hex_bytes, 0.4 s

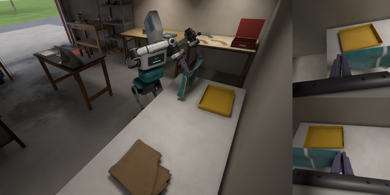R 307 551 1062, 49 79 -35, -64 5 -77, 7. L 507 552 1341, 49 80 -35, -58 1 -81, 4. Base. Camera 872, -3 61 79, 100 5 0

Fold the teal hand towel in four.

83380F80B8078187C4FFF81E7C67FC7FC82A7EDFFF800800800
